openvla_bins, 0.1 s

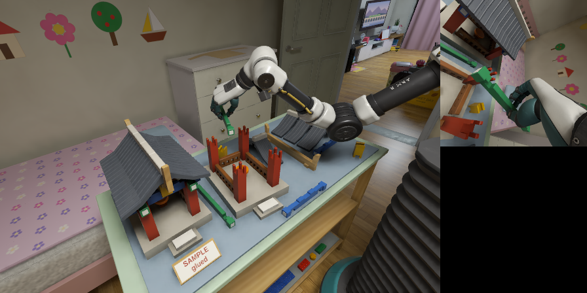R 14 -112 757, -4 51 86, -98 12 -12, 7, tips 15 35 124, 24 57 125, 5 57 125, -10 44 56, -22 42 51. Base. Camera 545, -7 -83 -55

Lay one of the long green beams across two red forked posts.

128 128 128 128 128 128 0 128 128 128 128 128 128 128 128 128 128 128 128 128 128 128 114 121 140
